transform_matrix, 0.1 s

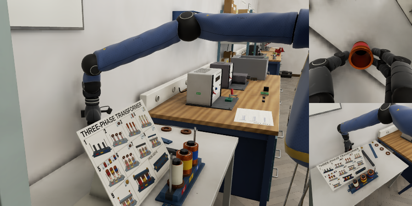R 942 119 57, 0 0 -100, -78 63 0, 55, tips 0 -39 176, 15 39 178, -15 37 178. Base. Camera 64 910 551, 55 -79 -26, -82 -57 1
matrix: -0.630 -0.776 0.000 0.942 -0.776 0.630 0.004 0.119 -0.003 0.002 -1.000 0.057; gripper: 0.055; thumb: 0.000 -0.039 0.176; index: 0.015 0.039 0.178; middle: -0.015 0.037 0.178
base: 0.000 0.000 0.000

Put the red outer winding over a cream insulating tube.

matrix: -0.630 -0.776 0.000 0.941 -0.776 0.630 0.004 0.119 -0.003 0.003 -1.000 0.057; gripper: 0.035; thumb: 0.000 -0.009 0.167; index: 0.015 0.015 0.173; middle: -0.015 0.013 0.172
